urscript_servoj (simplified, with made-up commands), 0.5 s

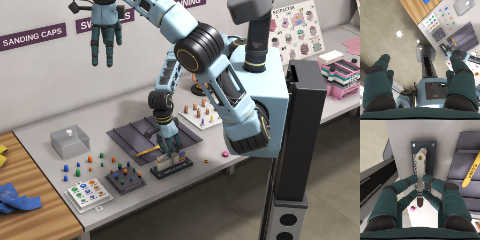R joints 83 51 -114 123 -99 71 -57, 305 -162 82, -20 1 -98, 64 -76 -14, 7, tips 18 -11 130, 19 12 131, -19 11 131, -19 -11 131. L joints 154 6 -139 47 -23 115 -64, 454 141 624, 0 0 -100, 0 -100 0, 112, tips 19 66 131, 19 -66 131, -19 -66 131, -19 66 131. Torso joints 772. Base. Camera 187 1280 1168, 5 -84 -55, -100 -8 3
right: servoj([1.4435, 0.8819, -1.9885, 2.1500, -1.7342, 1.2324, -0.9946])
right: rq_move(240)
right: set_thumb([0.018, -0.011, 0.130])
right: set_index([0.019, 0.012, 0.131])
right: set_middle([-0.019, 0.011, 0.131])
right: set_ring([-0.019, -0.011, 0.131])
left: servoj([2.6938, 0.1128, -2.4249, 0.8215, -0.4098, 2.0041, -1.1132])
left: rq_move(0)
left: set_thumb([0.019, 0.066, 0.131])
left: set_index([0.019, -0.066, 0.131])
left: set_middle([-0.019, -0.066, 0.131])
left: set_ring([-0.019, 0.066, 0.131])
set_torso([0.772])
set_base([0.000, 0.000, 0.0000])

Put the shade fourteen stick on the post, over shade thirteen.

right: servoj([1.4267, 0.8833, -2.0512, 2.2174, -1.9532, 1.1831, -0.8545])
right: rq_move(255)
right: set_thumb([0.018, -0.002, 0.126])
right: set_index([0.019, -0.004, 0.124])
right: set_middle([-0.019, -0.006, 0.123])
right: set_ring([-0.019, 0.006, 0.123])
left: servoj([2.6934, 0.1116, -2.4246, 0.8173, -0.4097, 2.0071, -1.1139])
set_base([0.000, 0.000, -0.0002])
